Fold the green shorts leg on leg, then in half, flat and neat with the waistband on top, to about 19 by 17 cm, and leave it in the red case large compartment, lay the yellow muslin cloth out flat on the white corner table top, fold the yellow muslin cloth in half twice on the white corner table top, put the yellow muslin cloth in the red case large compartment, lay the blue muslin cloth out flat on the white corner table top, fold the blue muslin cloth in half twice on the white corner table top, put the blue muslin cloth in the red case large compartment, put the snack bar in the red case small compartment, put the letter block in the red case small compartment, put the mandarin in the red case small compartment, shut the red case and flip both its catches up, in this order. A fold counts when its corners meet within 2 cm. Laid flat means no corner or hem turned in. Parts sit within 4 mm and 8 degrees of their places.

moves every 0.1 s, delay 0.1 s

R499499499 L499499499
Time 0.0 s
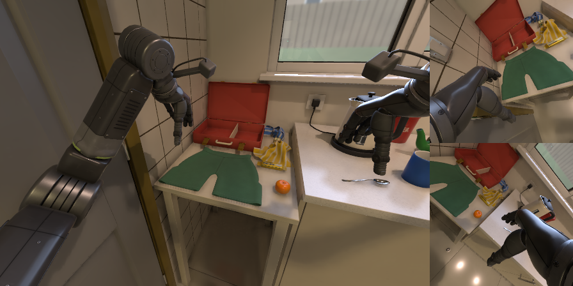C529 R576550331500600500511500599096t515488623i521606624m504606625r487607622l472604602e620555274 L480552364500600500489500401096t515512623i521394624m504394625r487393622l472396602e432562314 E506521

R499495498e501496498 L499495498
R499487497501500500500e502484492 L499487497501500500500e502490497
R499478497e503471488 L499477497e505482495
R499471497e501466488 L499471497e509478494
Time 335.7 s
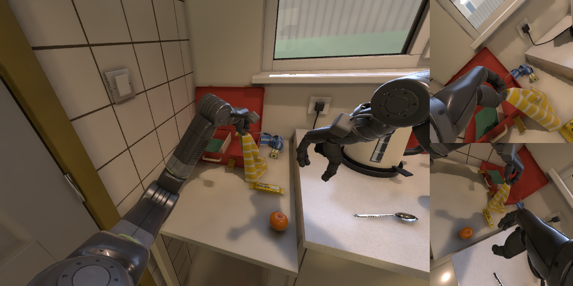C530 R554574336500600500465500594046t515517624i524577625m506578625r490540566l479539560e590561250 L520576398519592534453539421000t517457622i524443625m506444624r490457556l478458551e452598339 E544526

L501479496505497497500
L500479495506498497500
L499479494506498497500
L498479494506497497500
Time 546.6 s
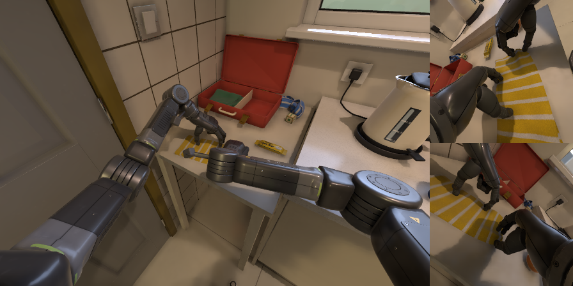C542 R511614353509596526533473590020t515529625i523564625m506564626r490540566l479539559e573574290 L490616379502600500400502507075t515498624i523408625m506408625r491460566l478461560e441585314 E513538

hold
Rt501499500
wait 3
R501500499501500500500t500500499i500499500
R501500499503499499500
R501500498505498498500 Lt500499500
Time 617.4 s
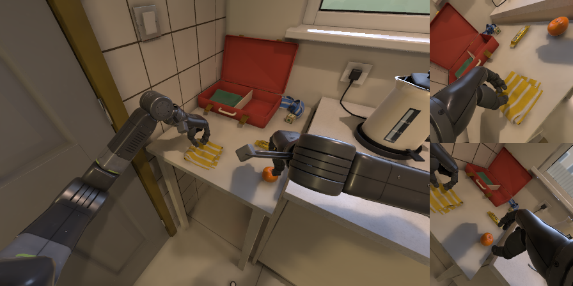C542 R536584326504597524517476596049t515515624i524579625m506579625r490540566l479539560e605564275 L481604368504600502416505446007t515464625i524442626m506443626r490460566l478461559e414592303 E513538

L493498498500515500500t500498500i500502500m500501500
L493498498501514500500
L493498498501514500500
L493498497500514500500
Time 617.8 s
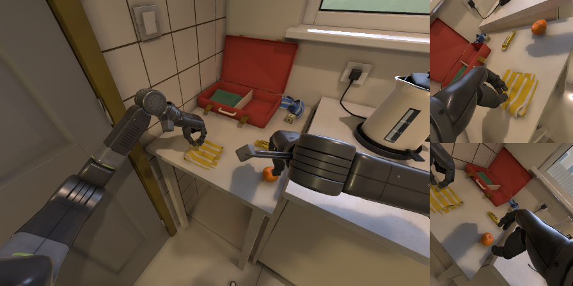C542 R536584326504597524517476596049t515515624i524579625m506579625r490540566l479539560e605564275 L479604367505600502408505462003t515462625i524444626m506444626r490460566l478461559e413591304 E513538

L493499497500514500500
L493499497500514500500
L493499497500514500500
L493499497500514500500
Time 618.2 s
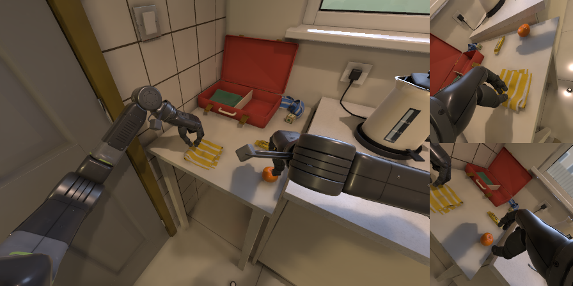C542 R536584326504597524517476596049t515515624i524579625m506579625r490540566l479539560e605564275 L476604367505600502402505481003t515462625i524444626m506444626r490460566l478461559e413589305 E513538

L493499497500514501500
L493499497500514501500
L493499496500514500500
L493500496500514500500
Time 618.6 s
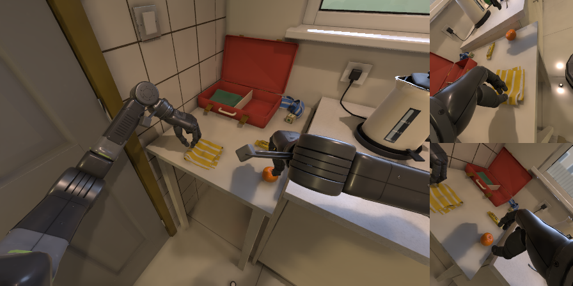C542 R536584326504597524517476596049t515515624i524579625m506579625r490540566l479539560e605564275 L473604366505600501400505501003t515462625i524444626m506444626r490460566l478461559e414586307 E513538

L493500496500515500500
L494501497500515500500
L494501497499514500500
L495501497500514501500
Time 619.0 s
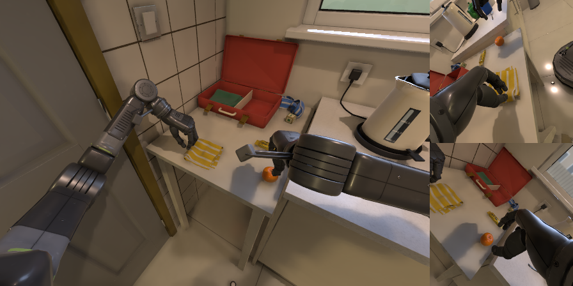C542 R536584326504597524517476596049t515515624i524579625m506579625r490540566l479539560e605564275 L470605365505600500403505522003t515462625i524444626m506444626r490460566l478461559e416584309 E513538

L495502496500514501500
L496502497500514500500e505491506
L498503497500513500500e502487507
L499503498500512500500
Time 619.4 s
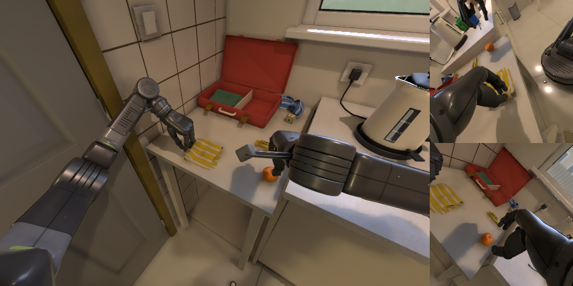C542 R536584326504597524517476596049t515515624i524579625m506579625r490540566l479539560e605564275 L468606364505600498409505540003t515462625i524444626m506444626r490460566l478461559e417580311 E513538

L500507498500508500500e500492504
L501510498e498496501
L500508498
hold
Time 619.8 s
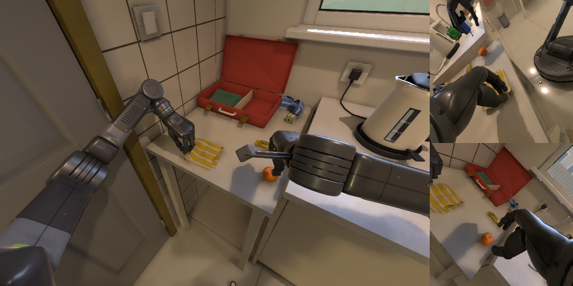C542 R536584326504597524517476596049t515515624i524579625m506579625r490540566l479539560e605563275 L468610363504600498413505549003t515462625i524444626m506444626r490460566l478461559e417579311 E513538

hold
hold
L501500499
L502502499
L502503499
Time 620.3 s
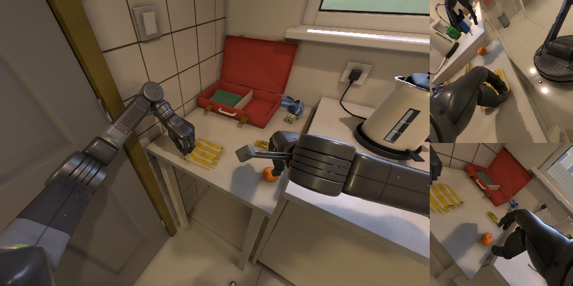C542 R536584326504597524517476596049t515515624i524579625m506579625r490540566l479539560e605564275 L468611363504600498413505549003t515462625i524444626m506444626r490460566l478461559e417579311 E513538

L502503498
L503501498
L504500497
L505500497
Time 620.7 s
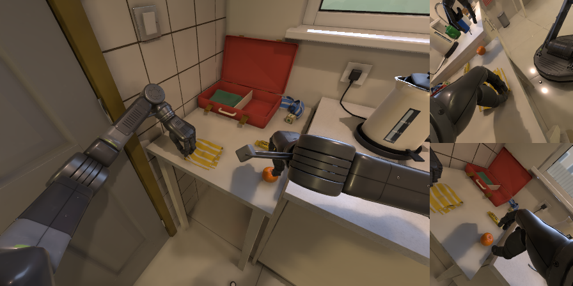C542 R536584326504597524517476596049t515515624i524579625m506579625r490540566l479539560e605564275 L469612363504600498413505549003t515462625i524444626m506444626r490460566l478461559e417580311 E513538

L504501496
L504501497
L503501497
L504501497
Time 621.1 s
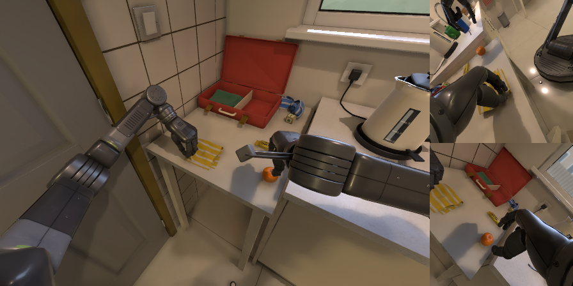C542 R536584326504597524517476596049t515515624i524579625m506579625r490540566l479539560e605564275 L470613362504600498413505549003t515462625i524444626m506444626r490460566l478461559e417581311 E513538

L504501496
L504502497
L503502497
L503502497
